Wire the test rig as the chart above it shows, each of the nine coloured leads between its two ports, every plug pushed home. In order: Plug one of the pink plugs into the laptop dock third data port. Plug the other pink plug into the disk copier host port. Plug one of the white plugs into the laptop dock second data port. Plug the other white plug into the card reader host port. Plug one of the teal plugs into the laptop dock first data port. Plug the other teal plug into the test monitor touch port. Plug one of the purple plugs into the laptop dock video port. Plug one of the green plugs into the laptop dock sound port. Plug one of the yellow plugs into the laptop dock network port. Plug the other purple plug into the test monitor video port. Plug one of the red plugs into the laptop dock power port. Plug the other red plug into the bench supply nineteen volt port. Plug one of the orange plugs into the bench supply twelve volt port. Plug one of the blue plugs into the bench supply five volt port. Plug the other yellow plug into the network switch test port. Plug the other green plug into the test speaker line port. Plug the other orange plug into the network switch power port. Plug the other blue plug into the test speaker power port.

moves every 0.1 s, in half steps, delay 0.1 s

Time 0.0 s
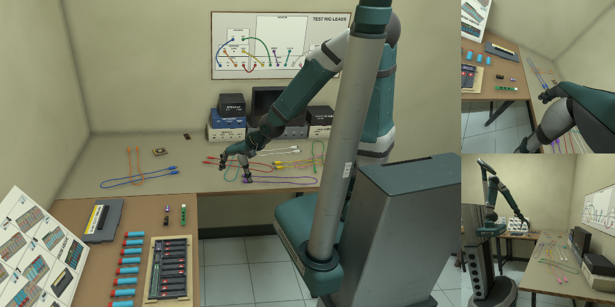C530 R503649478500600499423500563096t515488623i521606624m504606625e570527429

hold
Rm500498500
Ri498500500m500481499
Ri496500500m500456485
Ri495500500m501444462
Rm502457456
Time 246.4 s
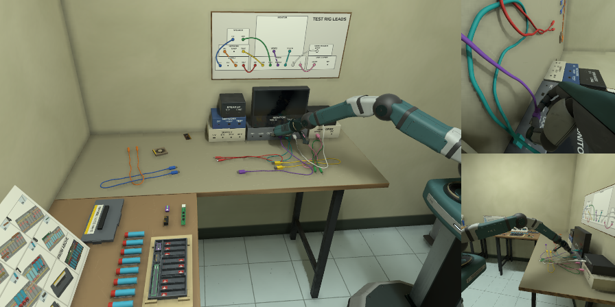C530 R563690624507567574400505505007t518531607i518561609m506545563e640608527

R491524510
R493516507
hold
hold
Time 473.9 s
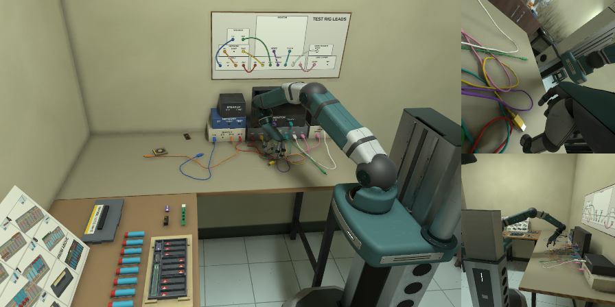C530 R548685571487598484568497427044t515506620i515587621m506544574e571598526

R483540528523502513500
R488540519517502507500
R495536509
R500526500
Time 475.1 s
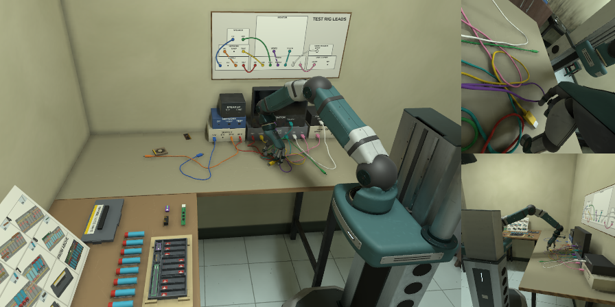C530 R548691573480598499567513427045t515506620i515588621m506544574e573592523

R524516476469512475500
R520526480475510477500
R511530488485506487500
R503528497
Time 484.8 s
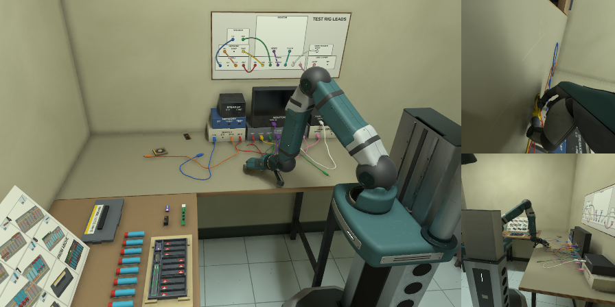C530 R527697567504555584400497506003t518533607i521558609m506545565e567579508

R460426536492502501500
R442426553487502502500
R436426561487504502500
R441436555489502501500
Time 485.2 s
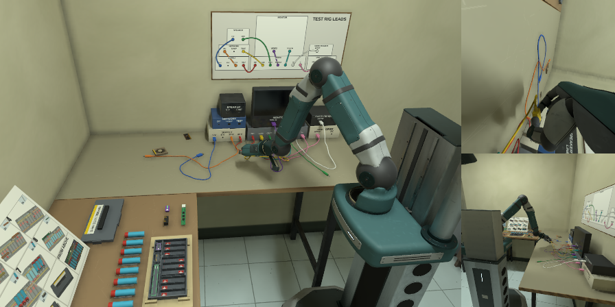C530 R520683573504559581400497507004t518533607i518558609m506545563e572570502

R453448541490502499500
R472470523
hold
hold
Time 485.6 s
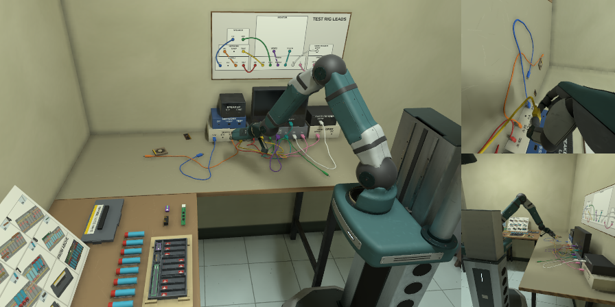C530 R511673582505564577400498509004t518533607i518558609m506545563e573568500

hold
hold
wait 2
B497500500
B486500500
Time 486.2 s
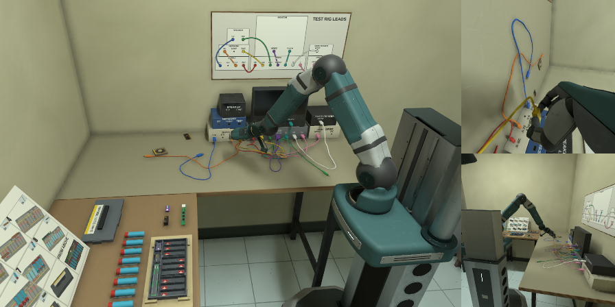C530 R511673582505564577400498509004t518533607i518558609m506545563e573568500

R500498500499500501500 B470500500
B455500500
B446500500
R501500499 B443500500
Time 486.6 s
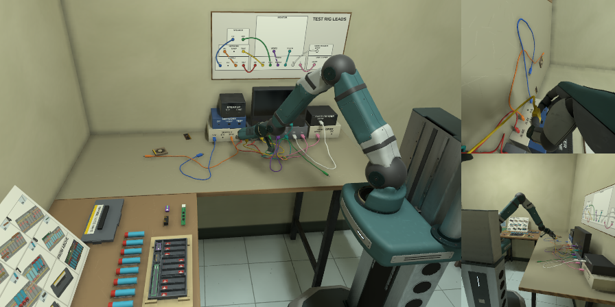C530 R521673583505564576400497509004t518533607i518558609m506545563e583568501

B447500500
B457500499
B471500499
hold
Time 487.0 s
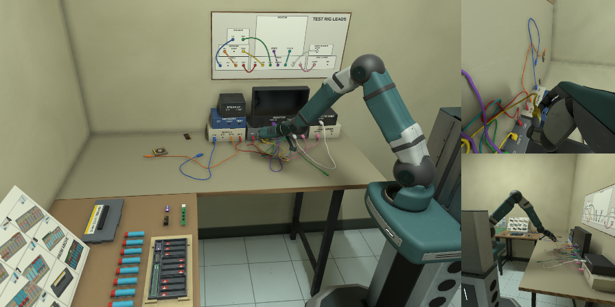C530 R543672586505564576400497509004t518533607i518558609m506545563e604568503

hold
hold
R501500501500500500500
hold
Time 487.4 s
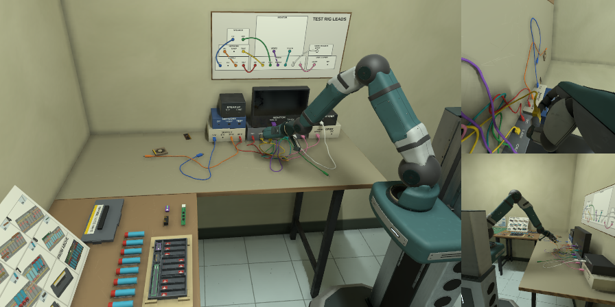C530 R545673586505564576400497509004t518533607i518558609m506545563e608568503

R500500500
hold
hold
R497498503
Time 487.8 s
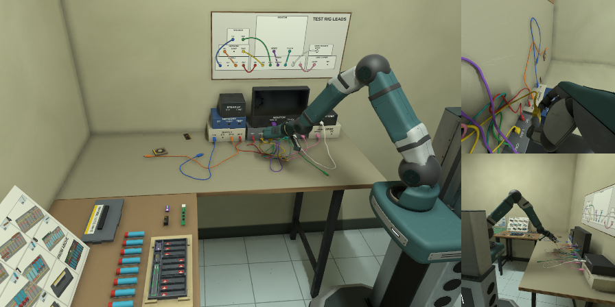C530 R546673586505564576400497509004t518533607i518558609m506545563e608568503

R477492514499500499500
R455486530494498498500
R431478545491498498500
R414472555490498496500
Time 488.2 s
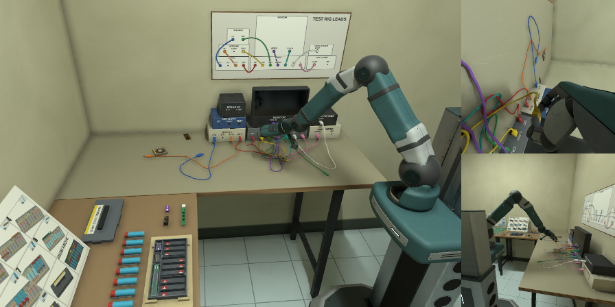C530 R541671589505566575400498509004t518533607i518558609m506545563e606570504

R409472561490498496500
R412476564491498498500
R423486566494500498500
R438496568496502499500
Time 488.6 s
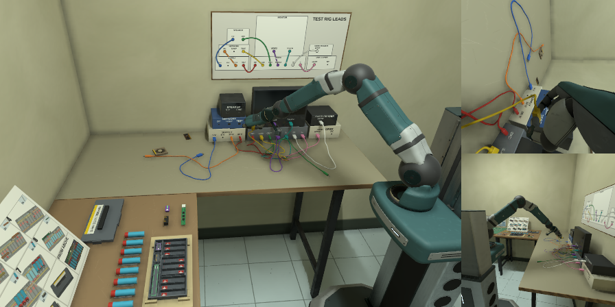C530 R524666601507571570400502508004t518533607i518558609m506545563e599579510

R456506565
R469512556501502501500
R484510534501502501500
hold
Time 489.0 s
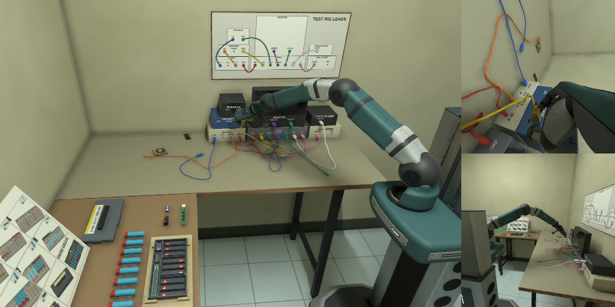C530 R515667615508572569400503509004t518533607i518558609m506545563e593593517

hold
hold
hold
hold
hold
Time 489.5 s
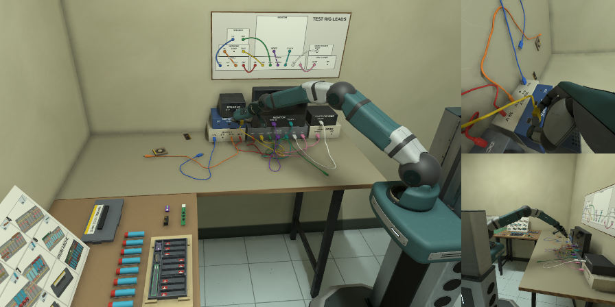C530 R514668616508572569400502510004t518533607i518558609m506545563e593595518

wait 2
R496510504
R491520510
R488528513
R488528513500502503500
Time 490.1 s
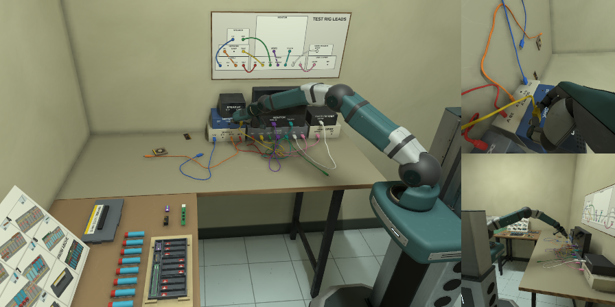C530 R513670618508572569400502510004t518533607i518558609m506545563e592597519

R488528513
R489524512
R493516507
R497506503
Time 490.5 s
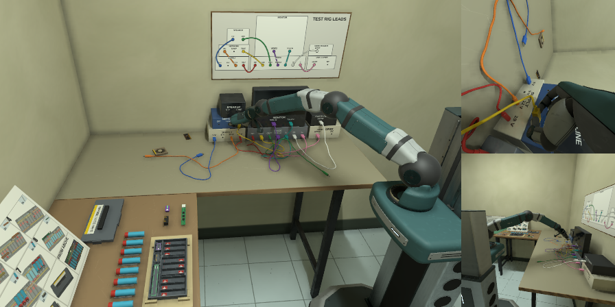C530 R510676620508572569401501510004t518533607i518558609m506545563e590605521

hold
hold
hold
R500498503
R499498507
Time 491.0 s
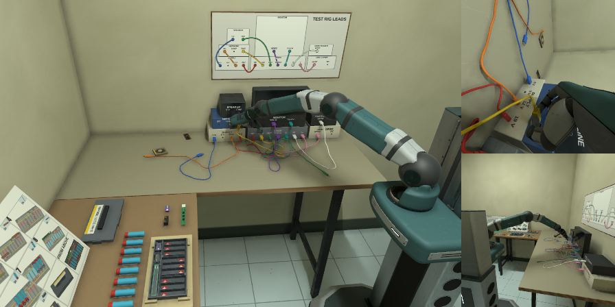C530 R510676620508572569401501510004t518533607i518558609m506545563e590606521

R498500509
R499500507
R499500507
R499498507
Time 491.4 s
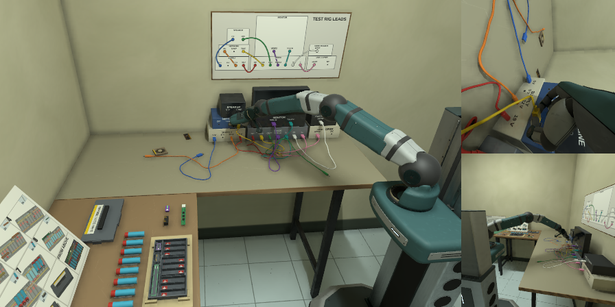C530 R510676622508572569401501511004t518533607i518558609m506545563e590608522

R499500507
R499500507
hold
R499500504500500500500
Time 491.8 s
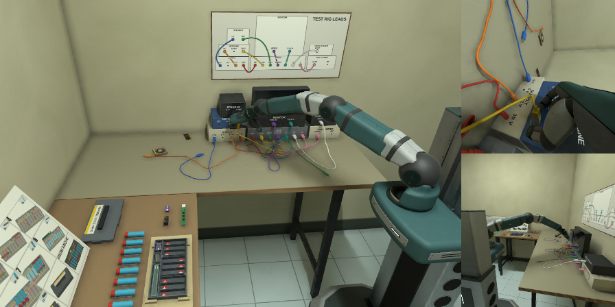C530 R510676623508572569401501511004t519532607i518557609m506545563e590609523

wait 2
R500500503507498501500t500517490i504484489m500501499
R502500504514494499500t499514492i503486491
R504500504521490497500t499512493i503488492
R504498504524488497500t499511494i502489493
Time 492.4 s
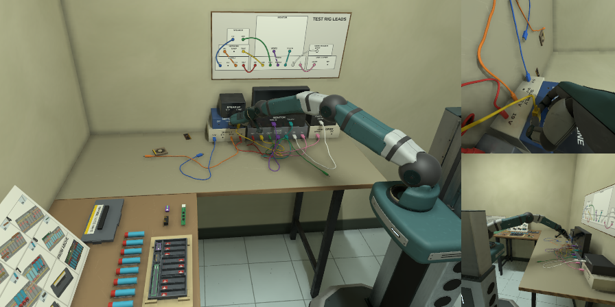C530 R510676623507569572400501509004t519532607i518558609m506545563e590608522

R504498504527488497500t499510495i501490494
R504502504527490497500t498509495i499491495
R506500505524492497500i502491496
R506498505520494499500t499508496
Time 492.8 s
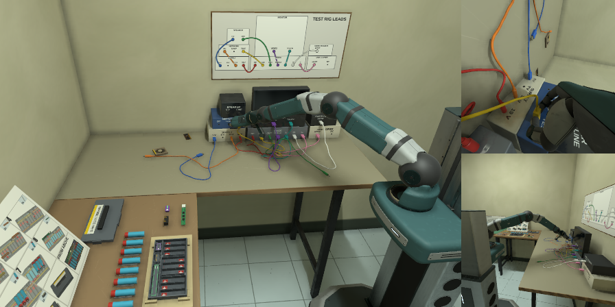C530 R511676624502555583400502501004t519533607i518558608m506546563e590605522

R506498505513496498500i501492496
Ri501492496
Rt499507497
hold
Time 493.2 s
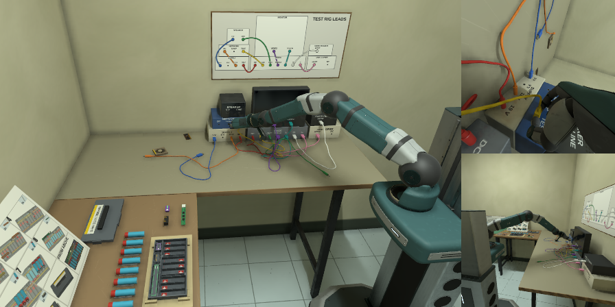C530 R511675624500547588400504498004t518533607i518558608m506546563e591604521

hold
hold
Rt500508496i502491495m500499500
Rt501512494i503487493m500499501
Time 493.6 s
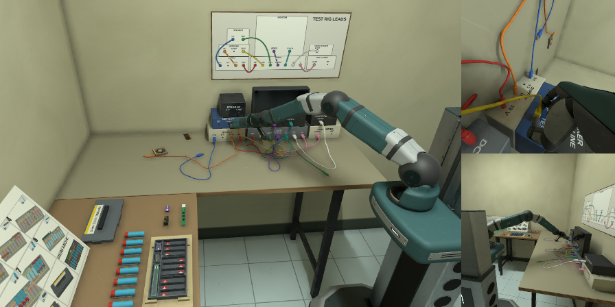C530 R511675624500547588400504498004t518533607i518558608m506546563e591604521

R503500508
R502500513
R502500510500502500500
hold
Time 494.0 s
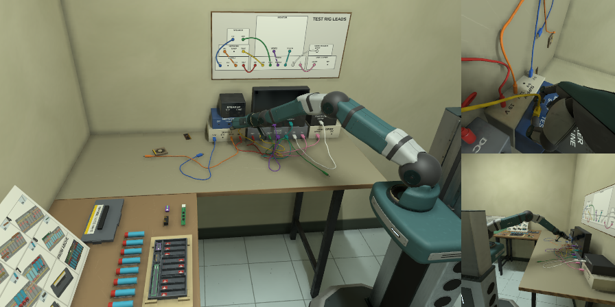C530 R511675625500547588400503499003t519533606i527557608m506545563e591605522

hold
R500502506
R500502503499500499500t500509496i494491495m500500499
R500500503492504501500t500503499i497497499m500500499
R500498506482508503500t500499500i501501500m500500501
R500496506476510506500t500496500i504502500m500500501
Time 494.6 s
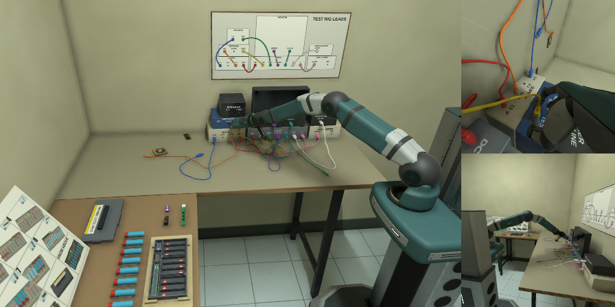C530 R511675625501549587400503499003t519533606i524558609m506545563e591605522

R500498503478510504500t500494501i504503499
R500498503485506502500
R500498500t500499500i499504500m500499503
Rt499502499i494504500m500499506
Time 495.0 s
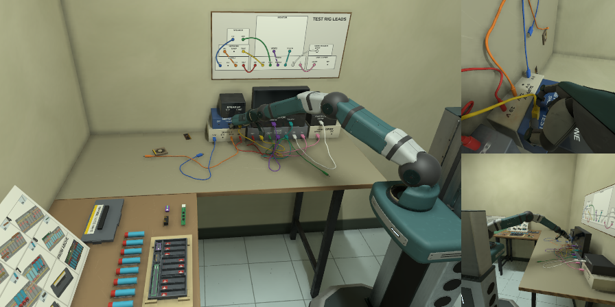C530 R511675625504561579400500506010t519528607i529561608m506545564e591606522

R500500500500500500500i492503500m500499507
R500500500i493501500m500500506
Rt499500500m500500505
R501502493i498500500
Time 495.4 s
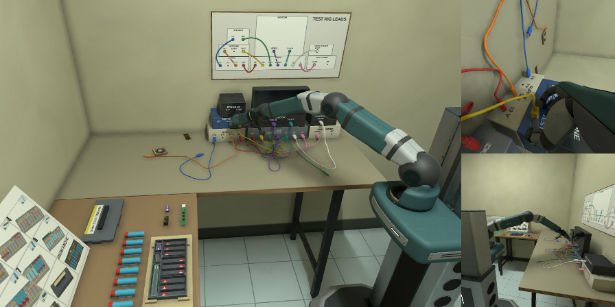C530 R511675625505561579400500506010t519530606i521565608m506543571e591606522

R504504480i498500499
R507504471500498500500
R508504467500498500500
R505504473500498500500
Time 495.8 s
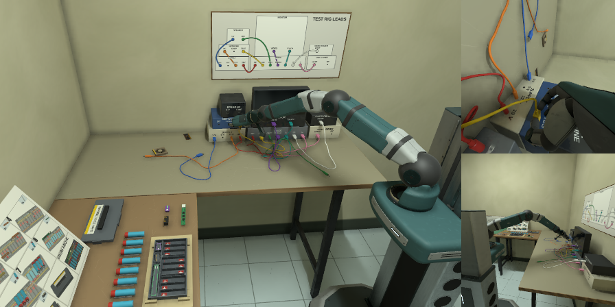C530 R512676622504561579400500505010t518529606i518564608m506543574e591603521

R503504484
hold
hold
Rt500505500i500495500
